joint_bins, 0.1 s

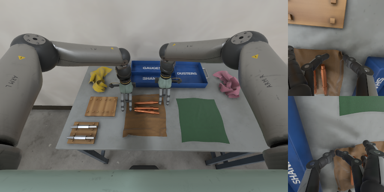R joints 93 10 -126 65 -61 22 -32, 605 -122 29, -9 0 -100, -100 0 9, 0, tips 0 -10 145, 23 77 145, 0 5 145, -23 77 145. L joints 92 14 -120 76 -62 8 -27, 583 101 27, 0 0 -100, 100 -1 0, 35, tips 0 27 145, 23 -103 129, 0 -26 146, -23 -103 129. Torso joints 816. Base. Head 0 54. Camera 130 0 673, 58 0 -82, 0 -100 0

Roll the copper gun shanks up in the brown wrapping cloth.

128 128 128 128 128 128 128 0 128 128 128 128 128 128 128 128 128 128 128 128 128 128 128 128 128 128 128 81 128 128 128 128 128 128 128 128 128 128 128 128 128 128 128 128 128 128
